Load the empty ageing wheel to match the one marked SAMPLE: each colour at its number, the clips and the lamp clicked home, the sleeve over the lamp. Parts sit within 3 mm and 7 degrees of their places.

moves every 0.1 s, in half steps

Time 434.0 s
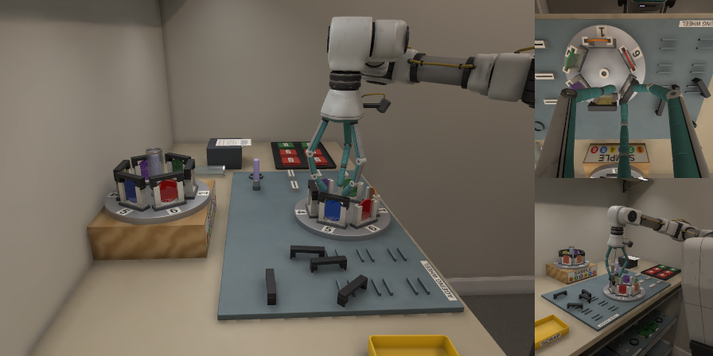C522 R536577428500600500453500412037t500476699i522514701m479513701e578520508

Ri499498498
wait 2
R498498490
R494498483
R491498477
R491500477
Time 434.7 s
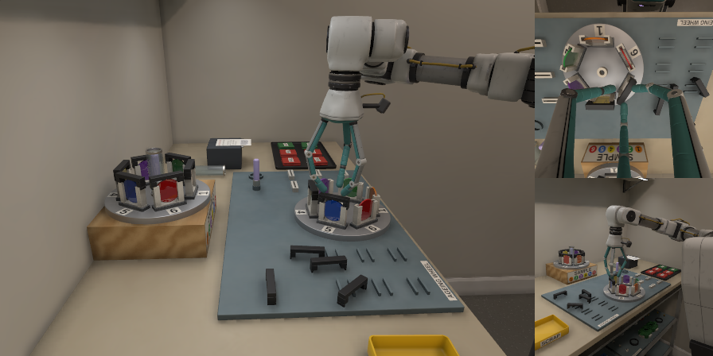C522 R535577426500600500453500412035t500476699i521512699m479513700e576520507

R494506483
R498516490
R501522496
R502524498
hold
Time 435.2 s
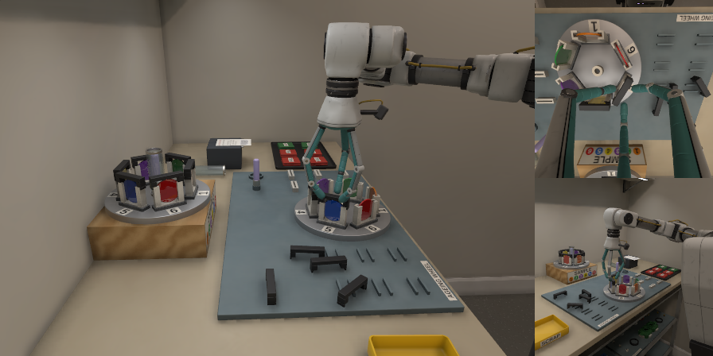C522 R534580425500600500453500412035t500476699i521512699m479513700e575522505

Rt500503500i498499500m503498500
Rt500505500i496498500m505497500
R504500499t500505500
Rt500505500i496498500m505497500
Rt500504500i496498500
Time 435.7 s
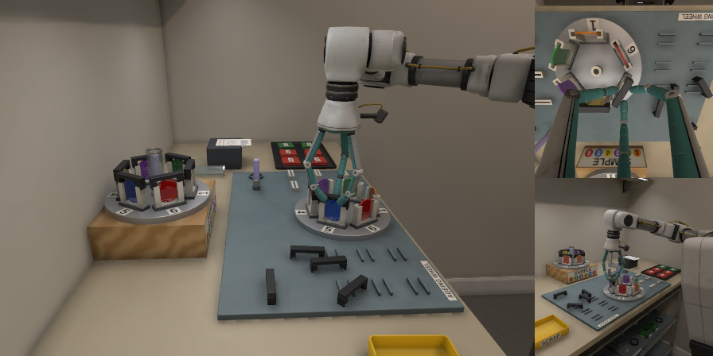C522 R534581425500600500453500412025t500481699i517510699m484509700e575523505

R502498498t500504499i496497499m505497498
Rt500512496i485491495m516491494
Rt500519493i478487491m523486490
Rt500517494i482489492m517488493
Rt500514495i492491496m507490496
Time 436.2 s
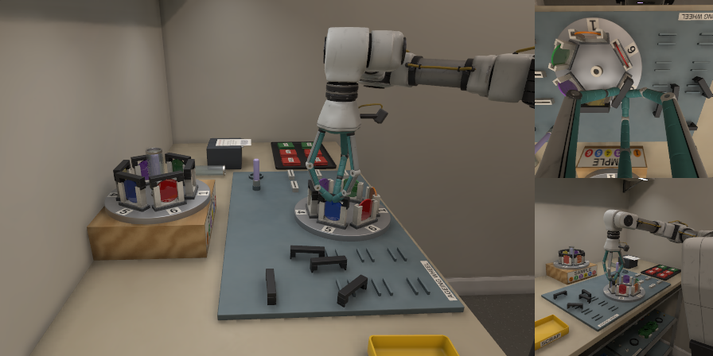C522 R534581425500600500453500412008t500485698i506507697m495507697e575523505

Rt500510497i500493499m501492499
R502494498t500507498i504494500m497494500
R502492498t500506499i506495501m495495501
Rt500505499i505497501m495497501
Rt500505499i505498501
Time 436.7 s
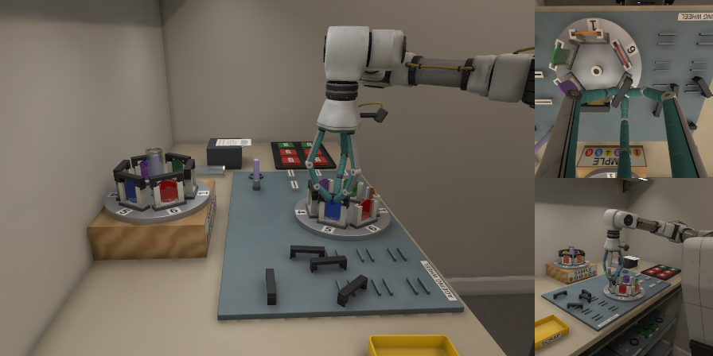C522 R534581425500600500453500412012t500483699i509506698m492506698e575522505

Rt500504499i505499501m496499501
Ri504500501m496499501
Rt500503500m496499501
hold
Rt500502499i502499500m497499500
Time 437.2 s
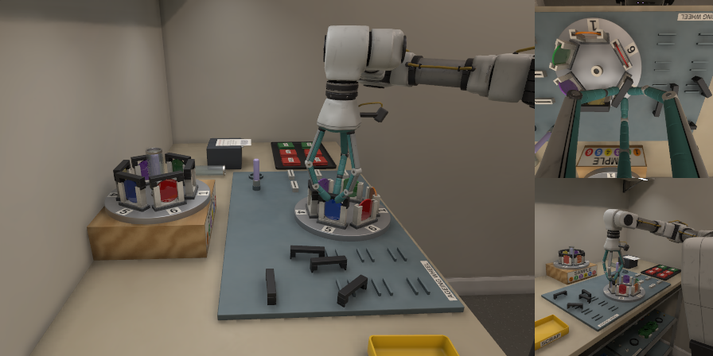C522 R534581425500600500453500412016t500483700i512508699m490507699e575522505

R503498497t500502499i502500500
R503502495502498502500
Rt500501500i501500500m499499500
Rt500500501i499500500m501500500
Rt500499500i501500500m500501500
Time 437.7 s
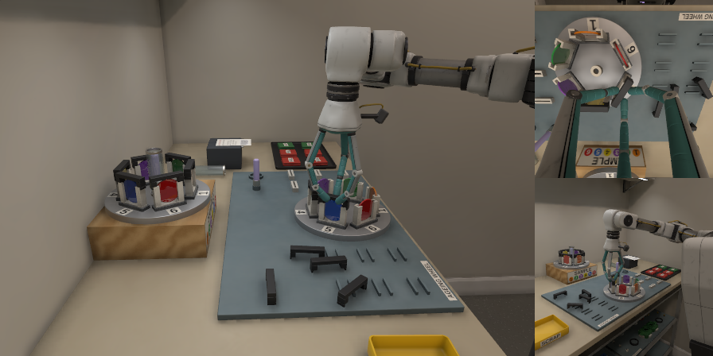C522 R534581424499600501454500411018t500483700i513509699m488508699e575522505

Rt500498500m499501500
Rt500497499i503501500m497501500
Rt500497500m497501500
Rt500494500i506504500m492504500
hold
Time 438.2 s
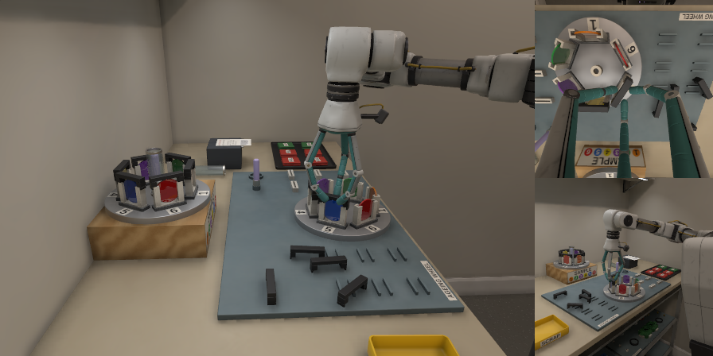C522 R534581424499600501454500411026t500478700i516510699m485510699e575522505

Rt500497500i505502501
hold
hold
Rm499500501
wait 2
R503476497m500499500e502482502
R503452497
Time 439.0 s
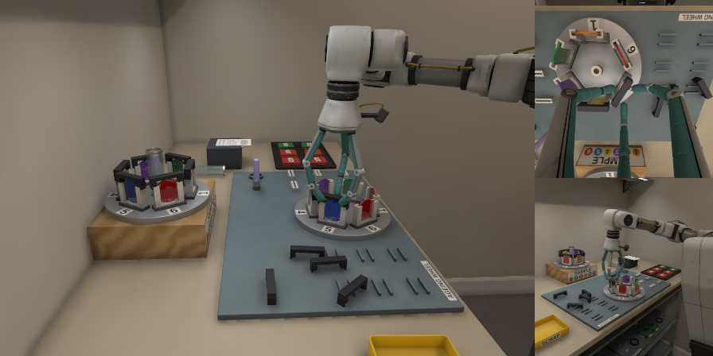C522 R534580424499600501454500411036t500475700i521512700m479512700e575522505

R502428491
R503422479502496500500t500499500i501501500m499500500
R504442454502474500500
R504474425500450498500
R506508398500430498500
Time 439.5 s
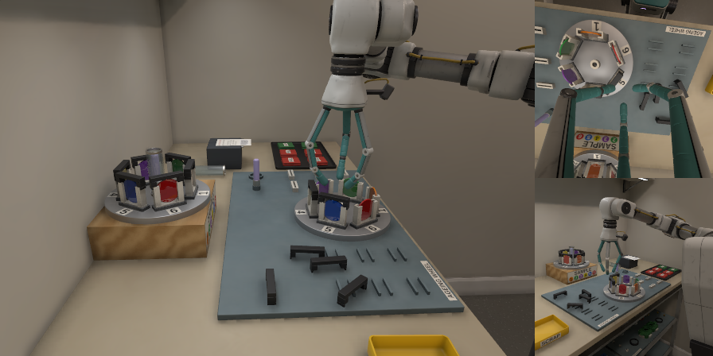C522 R534569419499600501464501407038t500474700i522513700m478512700e571515499

R506532380500418498500
R507544369500414500500
R508548365500412500500e452526396
R508550365500412500500e457526393
R506550365498412500500e463526391
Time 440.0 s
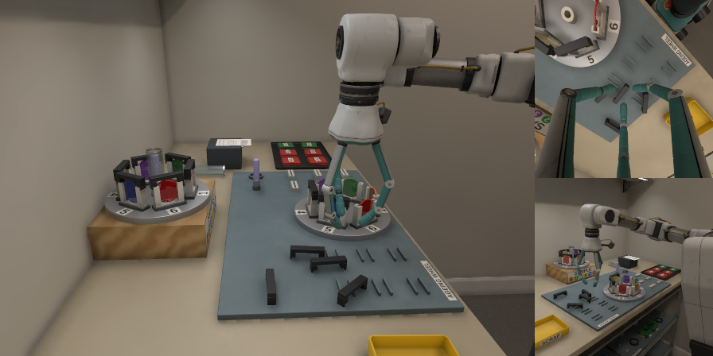C522 R535578391500600501528501404038t500474700i522513700m478512700e560520479

R507550369498412500500
R508552379498418500500
R506550408498438500500
R505546441500462500500
R504532470
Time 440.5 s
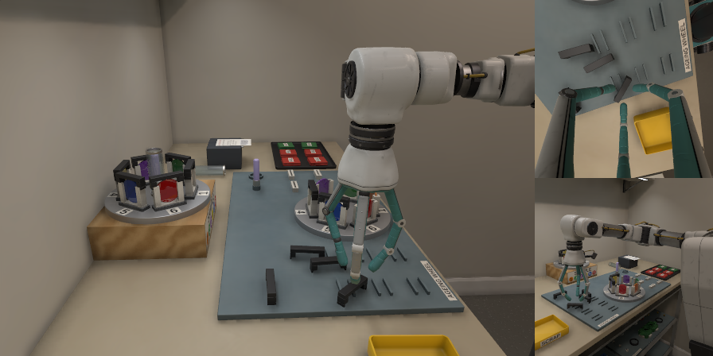C522 R535589371501600501567500426038t500474700i522513700m478512700e555526460

hold
hold
hold
hold
R502512500498500500500
R502524500497498503500
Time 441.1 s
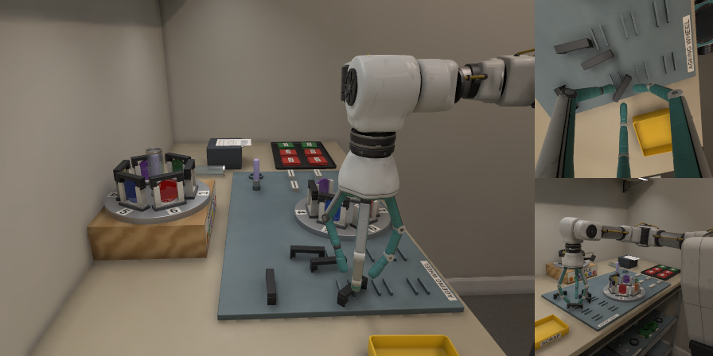C522 R535590370500600501568500427038t500474700i522513700m478512700e555527459

R502532500
R502530500t500504500i497498500m503499500
R502520498500500500500t500506500i495497500m505497500
R502512498t500506500m505497500
Rt500506500i495497500m505497500
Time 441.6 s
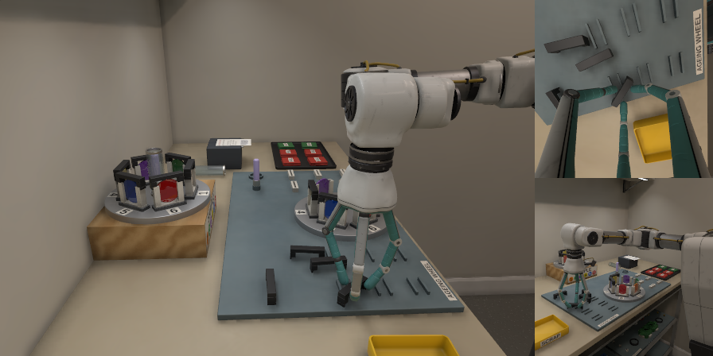C522 R535596371500600499569500428028t500480700i518511700m482510700e555531460

Rt500502499i498499499m503499499
Rt500510497i487493496m513493496
Rt500517494i479488492m521488492
Rt500521493i476485490m524486490
Rt500520493i486487493m516487492
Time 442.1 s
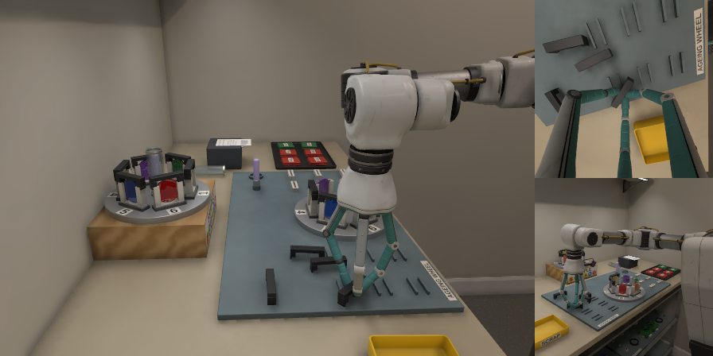C522 R535596371500600500569500428007t500486698i504506696m495506697e555531460

Rt500511496i499492498m502492498
Rt500506498i503495500m501496499
Rt500504499i506496501m498497500
Rt500503500i502499501m497499501
R503486497t500502500i502500501m494499502
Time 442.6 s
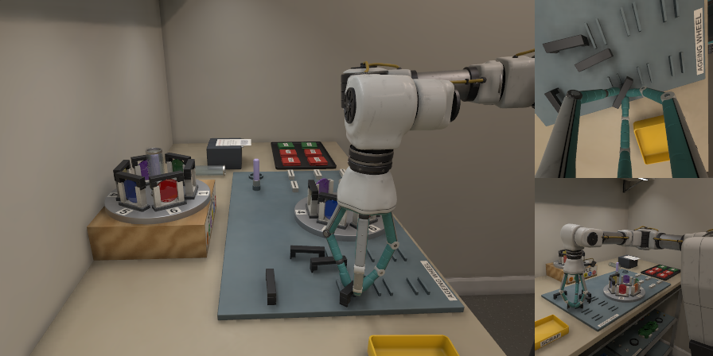C522 R535596371500600500569500428009t500485699i508506697m495506697e555531460

R504464499t500502500i503501501m493500502
R507444511500502500500t500502499i505500501
R512434534500504500500t500501500
R521436567500506500500i504500501m498500500e511466567
R530446598500510500500i499499499m501499499e522472598
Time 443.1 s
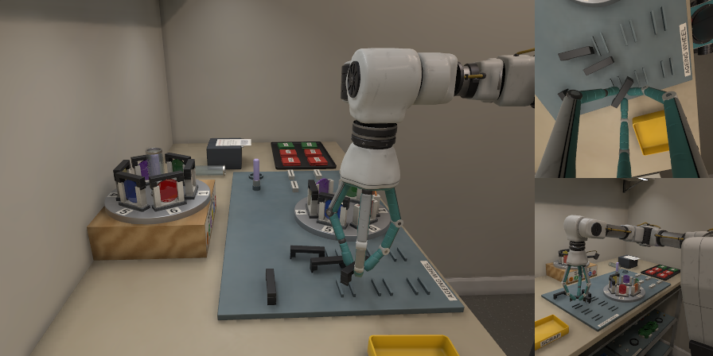C522 R536587375500600499568500426016t500483700i511508698m489508699e556526465

R539454616500512500500t500503499i497498499m503499499e532478616
R541460628500512500500t500505498i498497499m502497499e540484624
R542462630502512500500t500506498i498497499m503497499e549486624
R542462632502514498500i497497499m503496499e556486623
R542462630502514498500t500506499i495496499m504495499e564484621
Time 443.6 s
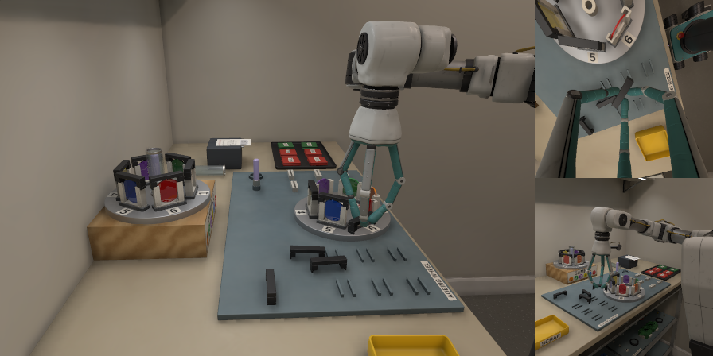C522 R544579400499600499561500421015t500484699i511508698m490508698e565522489

R543462628502514498500t500506498
R539472616502512500500i497496499
R533488599502510500500t500505499i499497499m502497499
R527508572t500503499i501498499m501498499
R516526544502504498500i501498500m500499500
